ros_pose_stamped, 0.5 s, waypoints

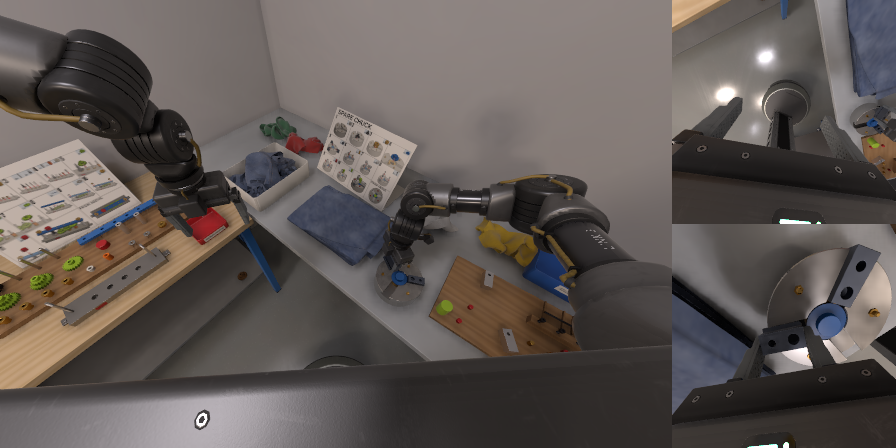R 471 -213 72, 0 1 -100, -98 -22 0, 52. L 431 240 369, 0 0 -100, 22 -97 0, 110. Base. Camera 124 -3 761, 60 -3 -80, -6 -100 0
right_pose: {position: {x: 0.4710, y: -0.2126, z: 0.0716}, orientation: {x: -0.781, y: 0.624, z: 0.005, w: 0.004}}
right_gripper: {position: 0.0519}
left_pose: {position: {x: 0.4310, y: 0.2399, z: 0.3688}, orientation: {x: 0.994, y: 0.112, z: -0.001, w: 0.002}}
left_gripper: {position: 0.1100}
base: {forward: 0.0000, left: 0.0000, turn_left: 0.000}

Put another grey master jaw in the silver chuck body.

right_pose: {position: {x: 0.4637, y: -0.2189, z: 0.0707}, orientation: {x: -0.779, y: 0.627, z: 0.003, w: -0.002}}
right_gripper: {position: 0.0417}
left_pose: {position: {x: 0.4309, y: 0.2388, z: 0.3691}, orientation: {x: 0.994, y: 0.112, z: -0.001, w: 0.001}}
